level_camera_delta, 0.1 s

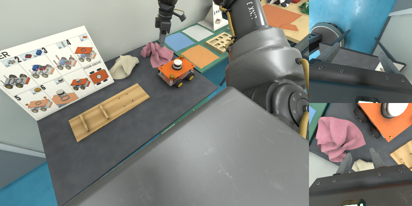R 39 382 651, -10 99 -3, 8 -2 -100, 52. L -558 363 21, 0 100 0, -65 0 76, 110. Base. Head -36 58. Camera 1324, 0 84 54, 100 0 0

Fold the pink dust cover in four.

R492514501500517497497 L500500500 B500500500
